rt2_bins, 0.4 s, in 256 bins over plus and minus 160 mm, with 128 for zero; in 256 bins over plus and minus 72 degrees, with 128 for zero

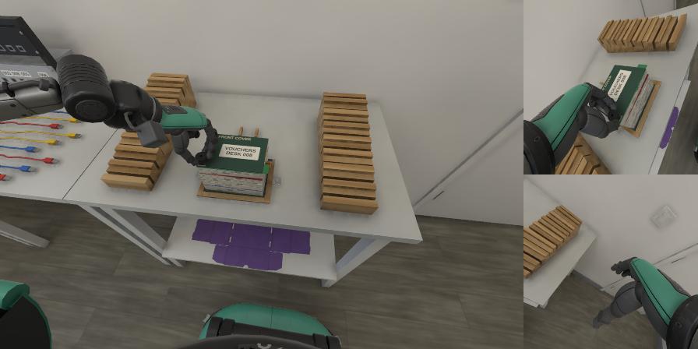R 404 -404 258, 1 1 -100, 100 0 1, 96, tips 15 -12 123, 21 106 124, 4 106 125, -13 107 122, -28 104 102. L 426 190 125, -1 1 -100, -82 57 2, 17, tips 15 -31 125, 24 -63 125, 6 -64 125, -10 -42 56, -22 -42 51. Base. Head 8 45. Camera 142 11 465, 59 10 -80, 14 -99 -2

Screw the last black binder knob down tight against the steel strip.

0 128 128 128 128 128 128 0 128 128 128 128 128 128 128 128 128 128 128 128 128 128 128 129 128 128 128 128 62 248 128 128 128 128 128 128 128 128 128 128 128 128 128 128 128 128 128 128 128 128
